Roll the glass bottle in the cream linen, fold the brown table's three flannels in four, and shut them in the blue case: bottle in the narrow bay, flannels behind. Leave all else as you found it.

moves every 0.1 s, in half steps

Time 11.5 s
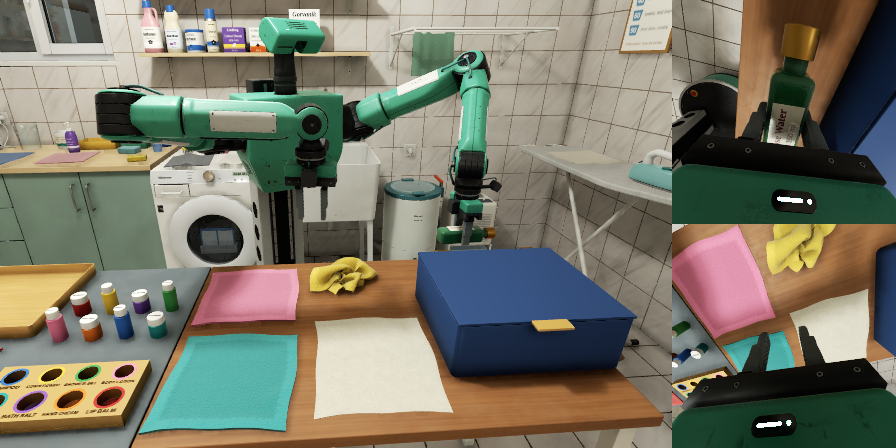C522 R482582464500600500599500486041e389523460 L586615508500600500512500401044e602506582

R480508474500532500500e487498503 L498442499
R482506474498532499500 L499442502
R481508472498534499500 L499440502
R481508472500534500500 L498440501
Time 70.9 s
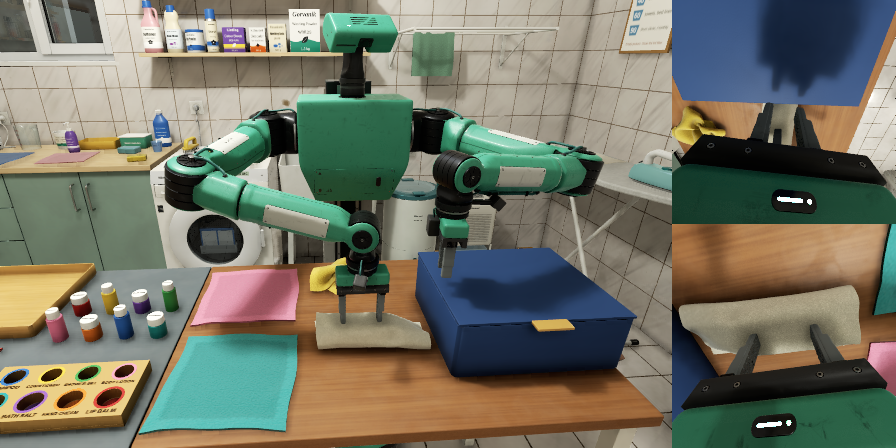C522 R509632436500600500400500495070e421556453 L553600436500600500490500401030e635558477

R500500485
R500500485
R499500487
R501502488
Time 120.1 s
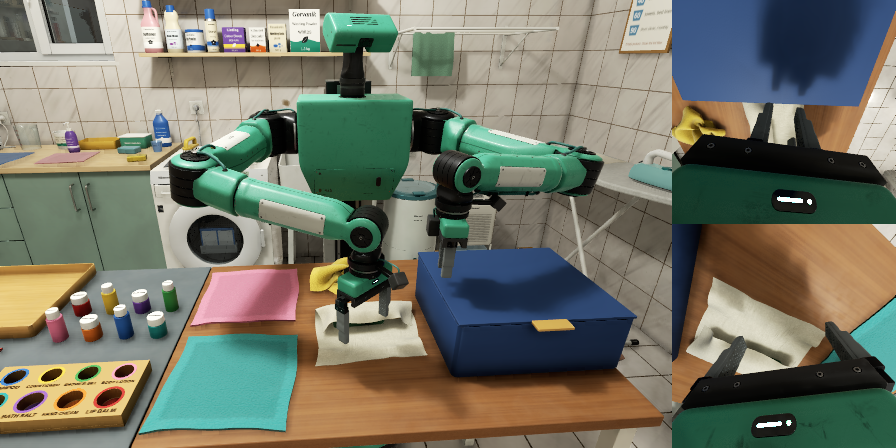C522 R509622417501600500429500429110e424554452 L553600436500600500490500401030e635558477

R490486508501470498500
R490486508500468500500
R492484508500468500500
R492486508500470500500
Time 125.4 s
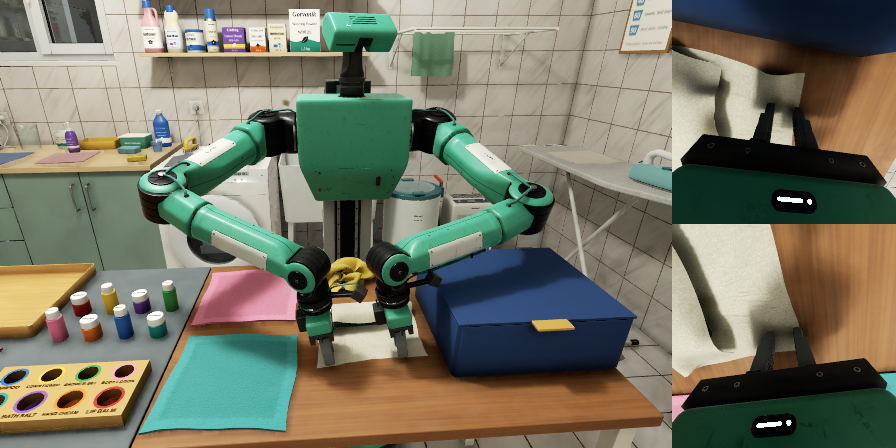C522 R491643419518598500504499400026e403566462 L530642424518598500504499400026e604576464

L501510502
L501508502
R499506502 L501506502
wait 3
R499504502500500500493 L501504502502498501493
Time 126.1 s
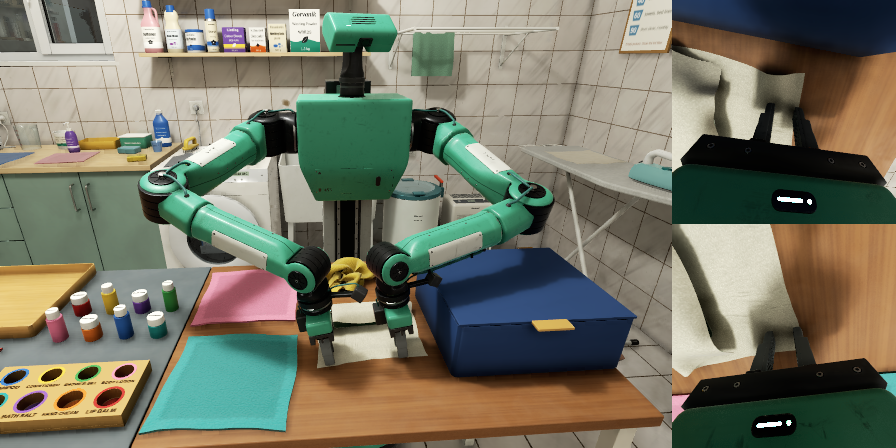C522 R491643419518598500504500400026e403566461 L530642424518598500504499400026e604576464

hold
R500504500500500500493
L501504504500500500493
R501504502500500500495
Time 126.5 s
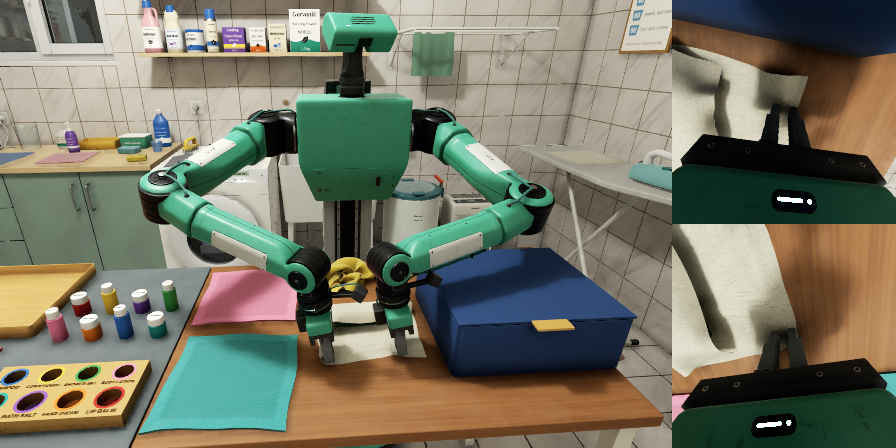C522 R491643419518598501505500400013e403566461 L530642424517599500505499400012e605576464

L501504502501502498496
R499502502500500500497
R499504502 L501506502502500501497
hold
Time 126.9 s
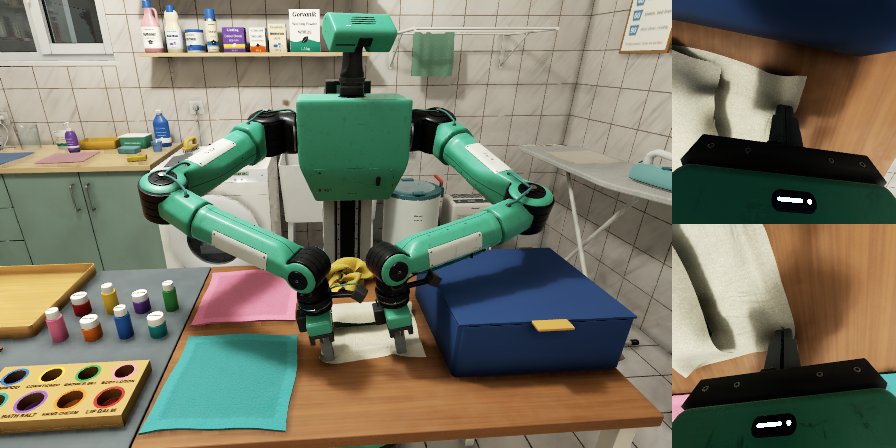C522 R491643419518598500505500400001e403566461 L530641424518598500504499400000e604576464

L501504502
R499504502500500500497
hold
hold
R499504502500500500504
hold
hold
L501506502
hold
L501504502
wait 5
L501506502
hold
L501504502
R499506502
hold
R499504502
hold
L501506502
hold
L501504502
hold
hold
hold
hold
L501506502
hold
L501504502
hold
hold
hold
hold
L501506502
hold
L501504502
R499506502
hold
R499504502
L501506502
hold
hold
L501504502
hold
hold
hold
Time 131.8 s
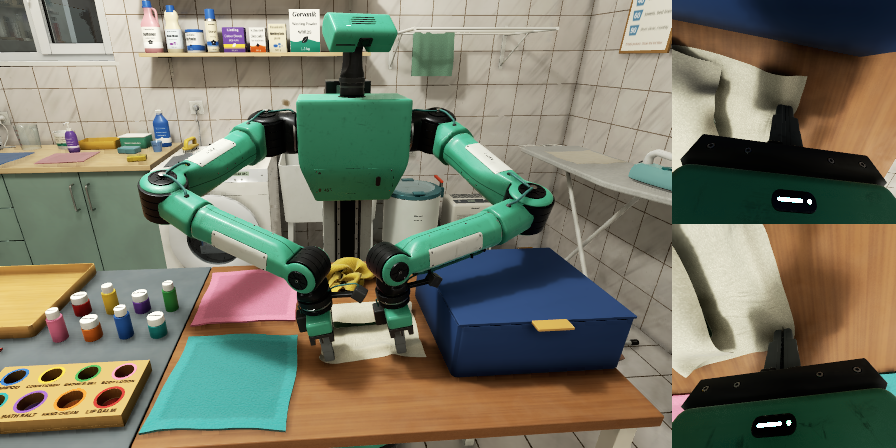C522 R491643419518598500505500400001e403566461 L530641424517599501504500400000e604576464

L501500504499500502500
L501496504
L501494504499500504500
L499490504501500504500
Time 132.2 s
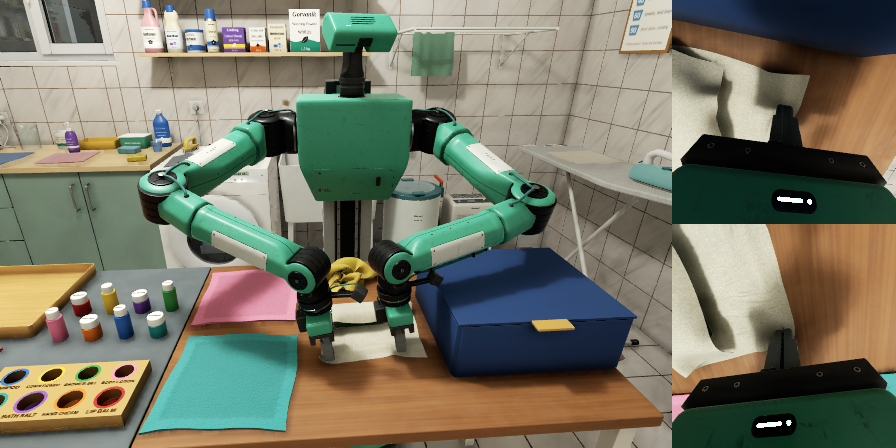C522 R491643419518598500505500400001e403566462 L530641425515599500504500400000e606576464

hold
hold
hold
hold
L499498502499498502536
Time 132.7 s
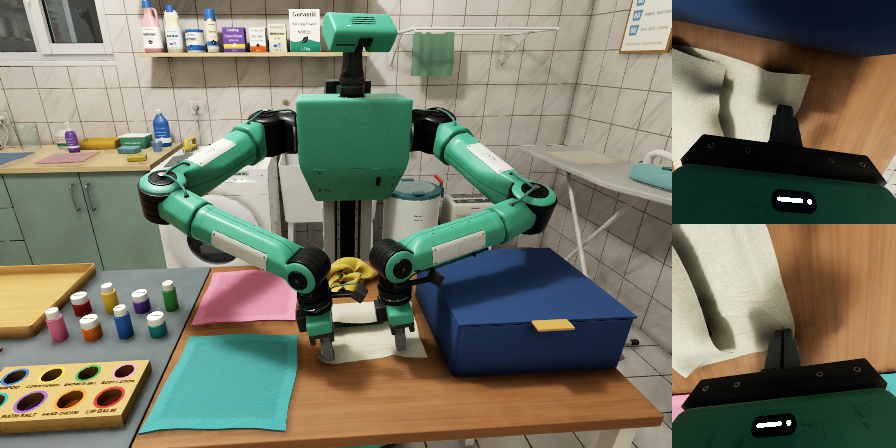C522 R491643419518598500505500400001e403566462 L530640425514599501504500400000e606576464

L499498504
L500498506499500504500
hold
hold
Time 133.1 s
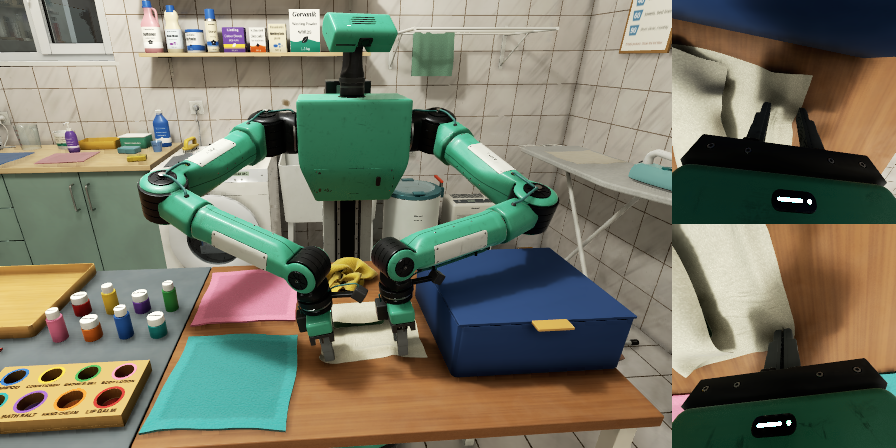C522 R491643419518598500505500400001e403566462 L530640425512599501505500400036e607576465

hold
hold
L499500502
hold
L499500502
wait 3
L501504504
L502508507
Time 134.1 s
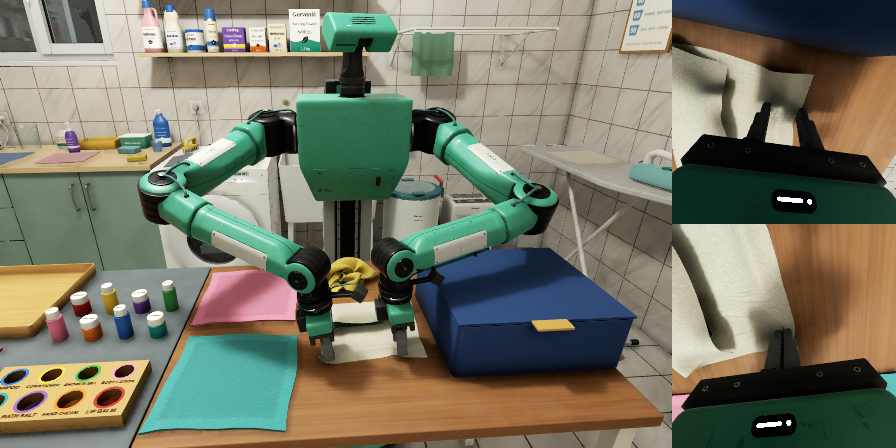C522 R491643419518598500505500400001e403566462 L530641426512599501505500400036e607576465

L502510509
L502508509
L502510507
L503508505
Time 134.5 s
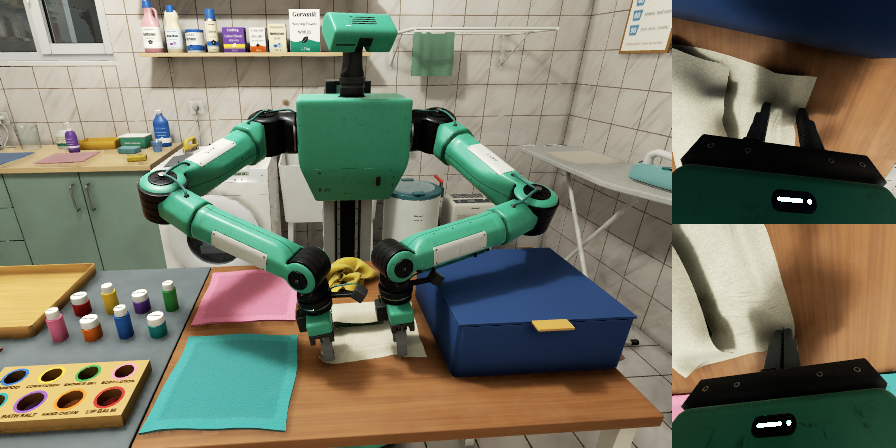C522 R491643419518598500505499400001e403566462 L530642426512599500505499400036e608577466

L503506505
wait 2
L501506502500500500493
hold
L501504502502500499493
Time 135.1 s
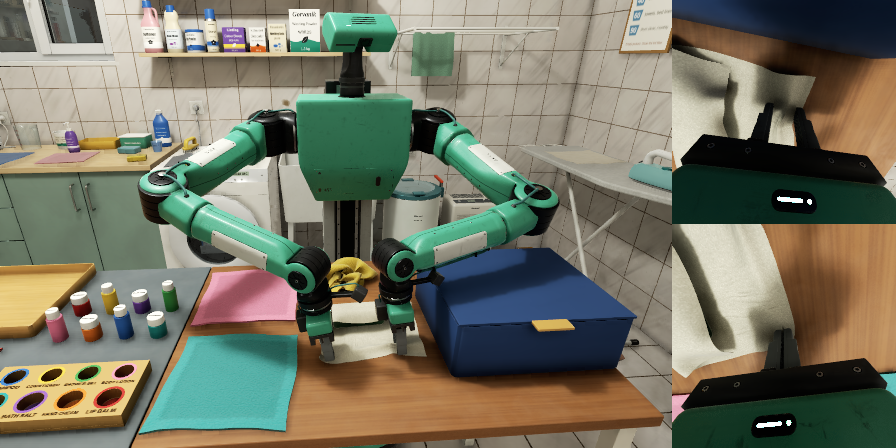C522 R491643419518598500505499400001e403566461 L530642427511599499505499400029e608577466

hold
L501504502500500500493
hold
L501506504501500498494
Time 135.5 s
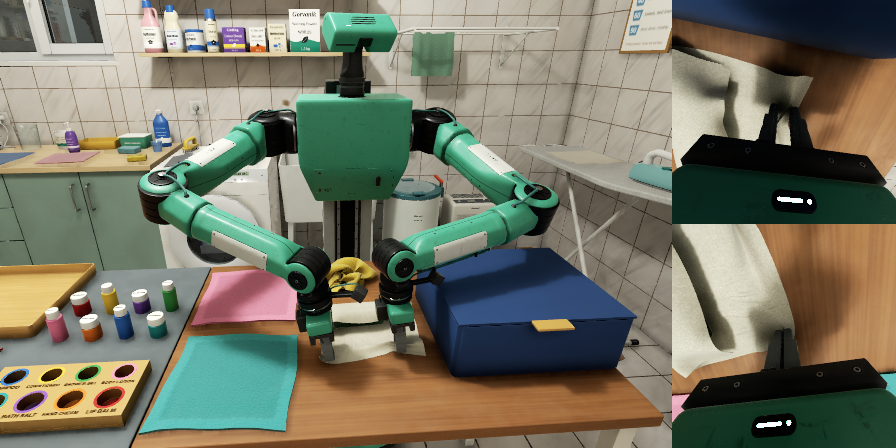C522 R491643419518598500505500400001e403566461 L530642427511599499504499400017e608577466

hold
L501504502502500501496
hold
L502504501500498500497
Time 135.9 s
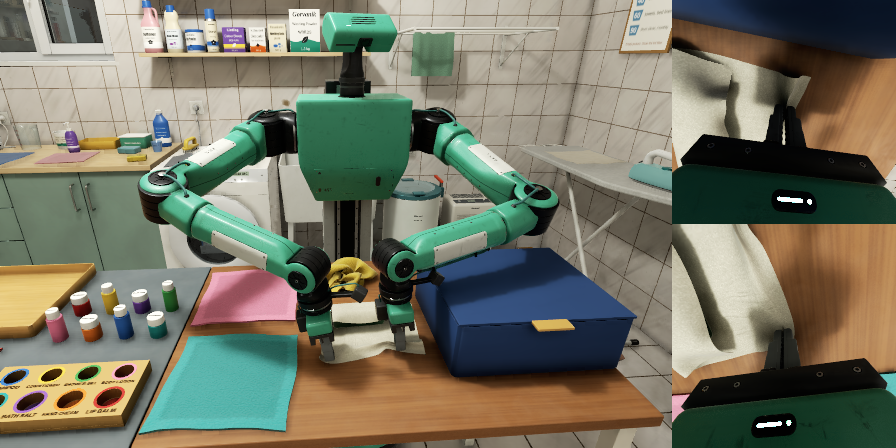C522 R491643419518598500505499400001e403566461 L530642427511599500504500400005e608577466

hold
L502506501501500498500
hold
L502504501
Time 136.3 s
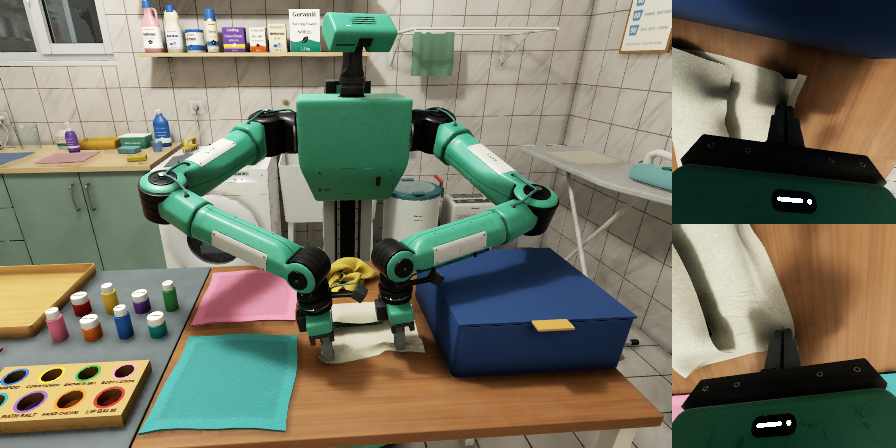C522 R491643419518598500505499400001e403566462 L530642427512599500505500400002e608577466

L502504501500500500504
hold
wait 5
R501494504498502501500 L501498502498502499500
R500482506495502503500 L503490503496504499500
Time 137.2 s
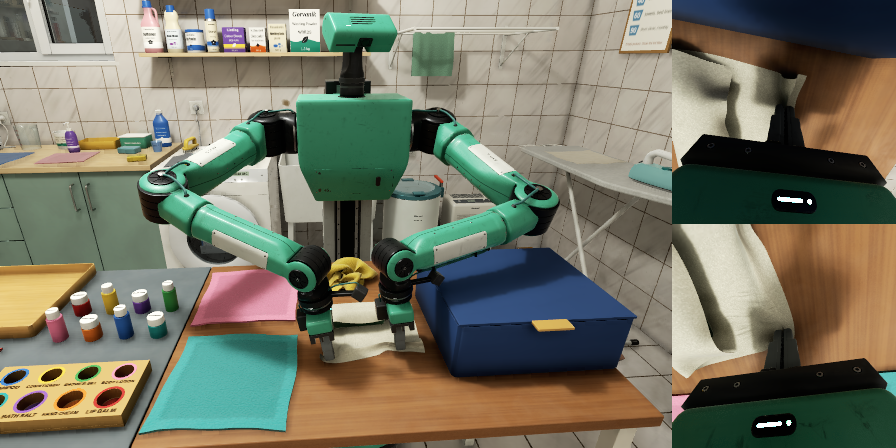C522 R491643419517598500504499400001e403566462 L530642427512599500504499400002e608577466

R500466506493500502500 L503478505494504498500
R501458513491500502500 L502470509492506498500
R500458516491502502500 L501470511490508497500
R500460516492504500500 L501472511490510497500
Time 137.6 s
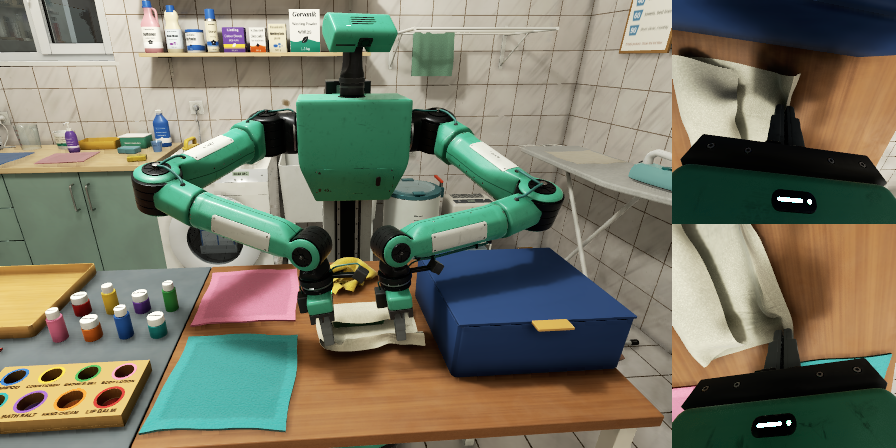C522 R491634421516598493503492400001e400562462 L530636429513599492498492400002e610574466

R499462518490504499500 L501472513492510500500
R498462522488504499500 L500472516490510499500
R500464525488504499500 L499472520490510499500
R500468529490504499500 L500474523490510497500
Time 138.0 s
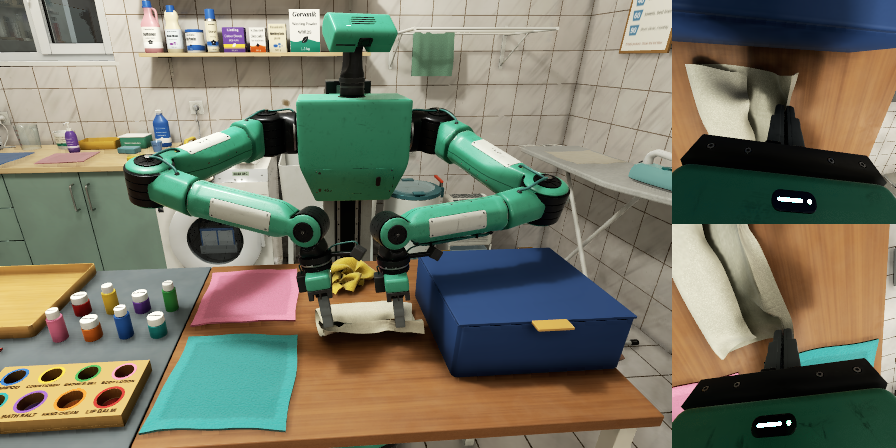C522 R491626426516597484499484401001e396558464 L530630432513598484490485402002e613571466

R500472531488504499500 L500476523488510497500
R500474531486504498500 L500480525486510496500
R499476535486504498500 L499480527486510496500
R500480539486506498500 L499482529486510496500
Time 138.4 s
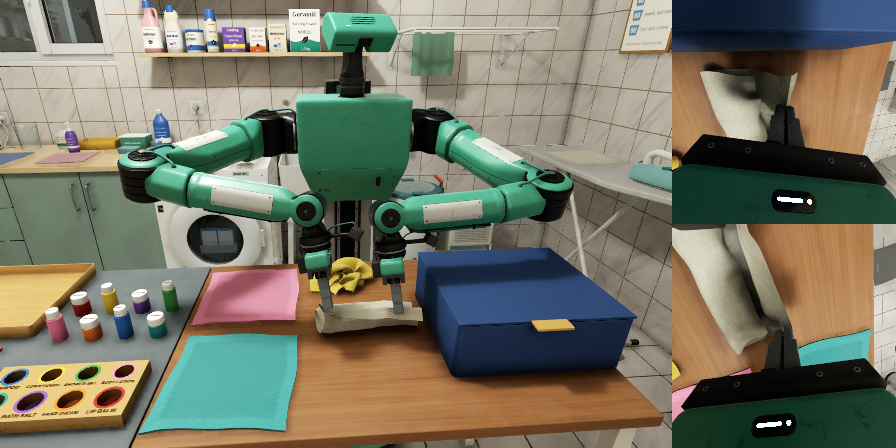C522 R491621433517595473496473404001e392556466 L530625437514595473483475405002e615569466

R500488539486506498500 L500488531486512496500
R500494539486504498500e495502505 L500492531486512496500
R500498539486504498500e497504503 L500494529486510496500
R499498541484506498500e497510503 L500496531485510494500
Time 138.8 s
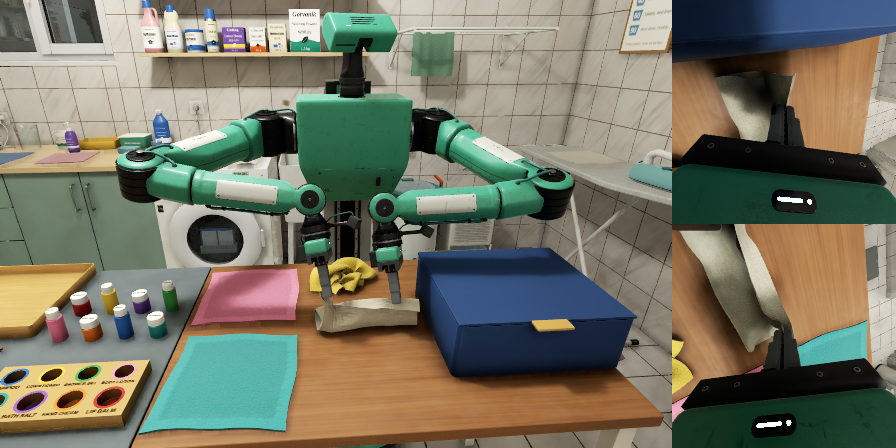C522 R491620442517591462492463408001e390556467 L530624444514591461474466410002e616568466

R499500541484506498500e499514502 L500496531485512494500
R498504539484504498500 L499498529485512494500
R499510535486504498500 L499504527487512494500e493498496
R499518535486506498500 L500510525488510493500e489502495
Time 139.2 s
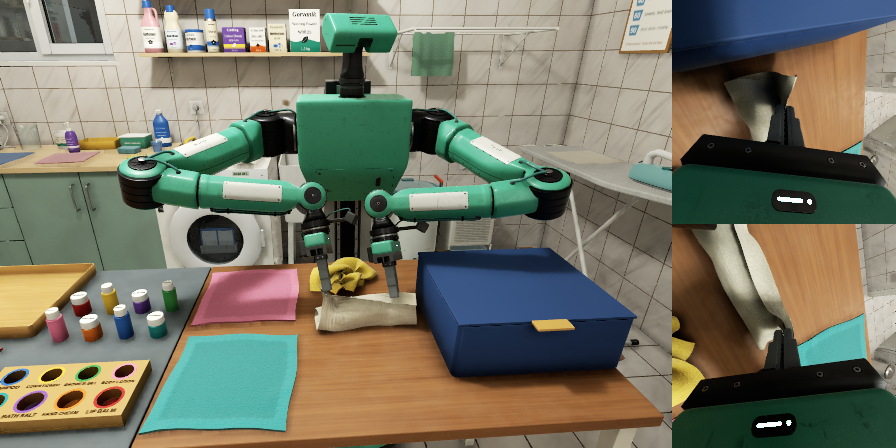C522 R490621450517585451487452413001e390560468 L530625450514586450464458417002e614568466

R499524533486506498500 L500514523488510493500e486508496
R500526529486504496500 L501516521488512493500e488508497
R501530527488504497500 L502516517489512493500e492506498
R502530523490504497500 L500516516492512492500e491504495
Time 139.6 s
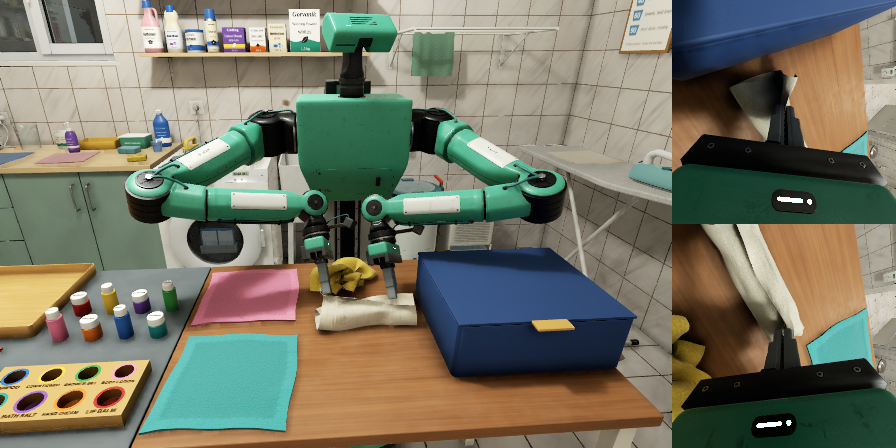C522 R490628456517580442483445418001e392568468 L530628453514580442455453424002e612569465

R500524515492504498500 L501512513493510494500
R499518510494502498500 L502508509497506495500
R500510506 L501504504499502498500
R501502504 L501502502
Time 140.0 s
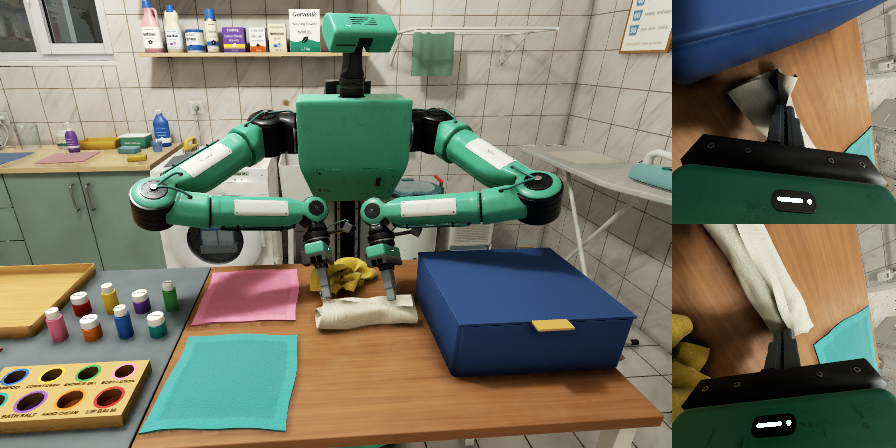C522 R490632457517578439481442421001e393573469 L530630455514578439451452427002e610570464

R501498502500502500500
hold
R501498502500500500500
hold
L501498504500502500500
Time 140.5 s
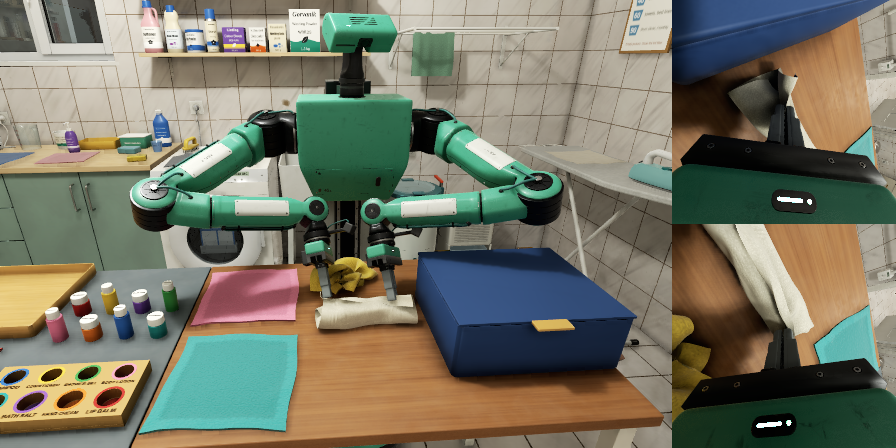C522 R491631457517578439481442421001e393573469 L530630455514578439451452427002e610570464

R501498504498500499500 L500498508501504498500
R500500508496500499500 L499496510
R499500512496498499500 L498496514501504498500
R499500512496498501500 L500498515501504498500
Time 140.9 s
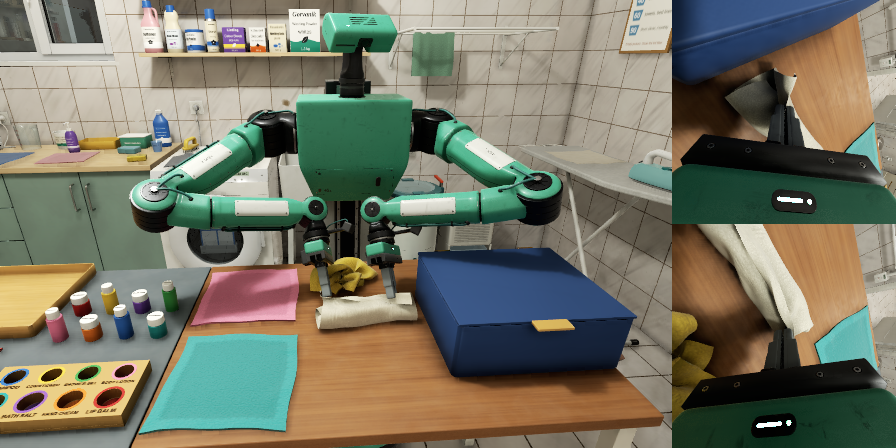C522 R490632459518576438481441422001e393574469 L530630456514578439448453428002e610570464

R501502511 L501500513501502498500
R502504507498500499500e508494494 L501504513
R500506506e509480488 L499508512
R500508506e512474485 L500508508
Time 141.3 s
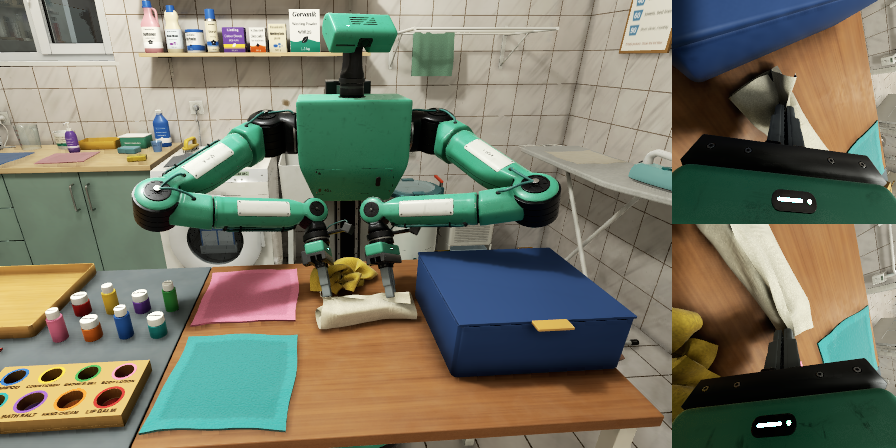C522 R490633460518575437481440423001e395573468 L530631459514578439447454429002e609571464

R501506504e514476485 L500506506
Re509480488
R499500502
hold
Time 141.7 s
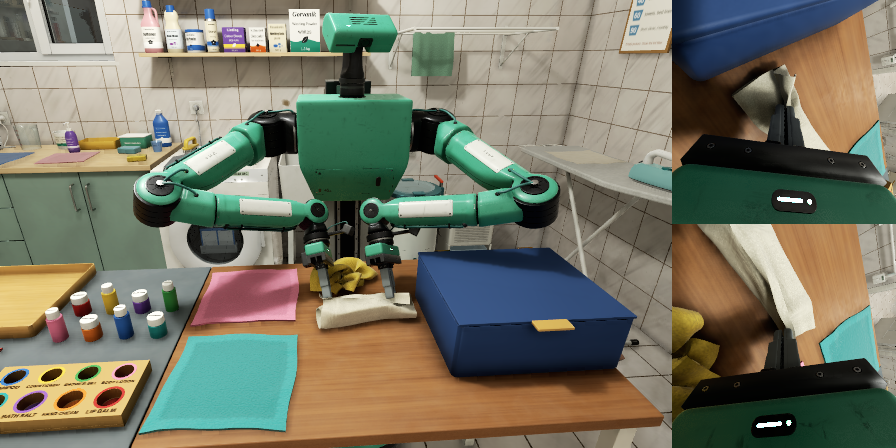C522 R490634460518575437481440423001e397569466 L530632459514578439447454429002e609572464

L501500502
R499498502500500500517 L501500502500502500516
R500496506502502501500 L500500506502502499500
R501494513506502502500 L501498513504500499500
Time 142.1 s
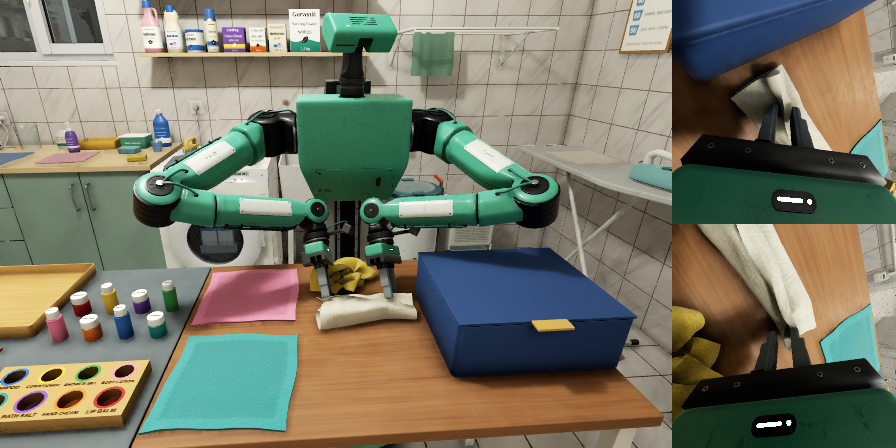C522 R490633461517576438481441422018e397570466 L530632460514579440446455429018e609572464

R502494517514500502500 L499496518510498501500
R499494518520498501500 L499496518516498500500
R500494516522498502500 L499496518520498501500e510494503
R500494515524498502500 L500494515520498503500e514490504
